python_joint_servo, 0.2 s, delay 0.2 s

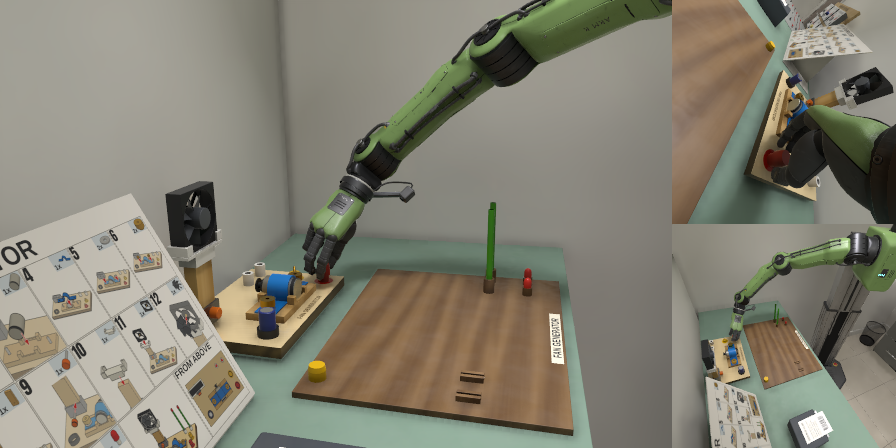R joints -44 67 42 34 48, 170 -741 52, 4 -36 -93, 99 11 0, 31, tips 15 24 124, 24 70 125, 6 70 125, -10 41 66. Torso joints 841. Base. Camera 1007 -65 428, -76 -59 -27, -60 80 -3
arm.servo_j([-0.768, 1.175, 0.735, 0.591, 0.844])
arm.gripper.move(0.031)
arm.move_thumb(0.015, 0.024, 0.124)
arm.move_index(0.024, 0.070, 0.125)
arm.move_middle(0.006, 0.070, 0.125)
arm.move_ring(-0.010, 0.041, 0.066)
torso.move(0.841)
base.move(0.000, 0.000, 0.000)

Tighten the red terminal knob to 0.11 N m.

arm.servo_j([-0.690, 1.120, 0.630, 0.759, 0.492])
arm.gripper.move(0.030)
arm.move_thumb(0.015, 0.025, 0.124)
arm.move_index(0.024, 0.068, 0.125)
arm.move_middle(0.006, 0.069, 0.125)
